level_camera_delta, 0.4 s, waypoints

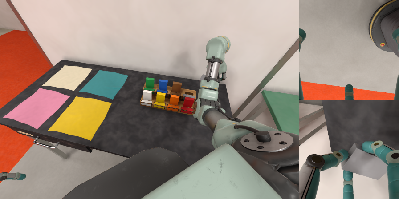R 379 489 574, 36 92 15, -73 18 66, 36, tips 0 -10 147, 31 15 149, -31 15 149. L -501 497 51, 0 100 0, 88 0 48, 142, tips 0 82 147, 71 -41 147, -71 -41 147. Base. Head -28 49. Camera 1449, 0 75 66, 100 0 0

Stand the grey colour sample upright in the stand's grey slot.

R464473492503455456485t500500500i489498498m510497498 L500500500 B500500500 E500500
